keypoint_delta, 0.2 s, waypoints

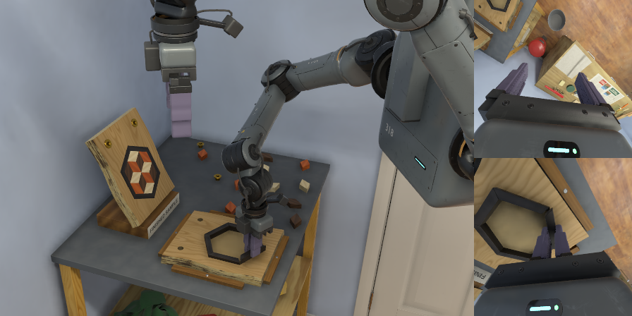R 60 939 1133, 0 100 0, 66 0 -76, 14. L -84 368 768, 0 100 0, 18 0 -98, 94. Base. Camera 1839, 1 50 86, 100 -2 0

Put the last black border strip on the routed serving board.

R495508505510500490492500510 L501499501 B500500500
